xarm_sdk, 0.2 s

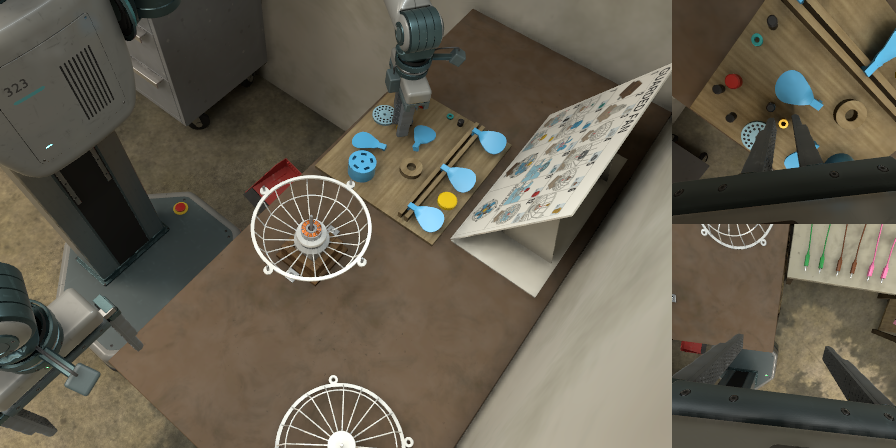R 508 -268 237, 0 0 -100, 0 -100 0, 128. L 484 493 32, 0 0 -100, 77 -63 0, 26. Base. Camera 841 -210 952, -29 40 -87, 78 63 3
right.set_servo_cartesian([507.6, -267.7, 237.3, 179.9, 0.2, 0.0])
right.set_gripper_position(850)
left.set_servo_cartesian([484.3, 492.8, 32.0, 180.0, -0.2, 50.7])
left.set_gripper_position(173)
base.move(0.0, 0.0, 0.0)

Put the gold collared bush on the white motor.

right.set_servo_cartesian([507.5, -267.6, 237.3, 179.9, 0.1, 0.0])
left.set_servo_cartesian([484.2, 493.1, 32.0, 180.0, -0.1, 50.6])
left.set_gripper_position(146)
base.move(0.1, 0.0, 0.0)
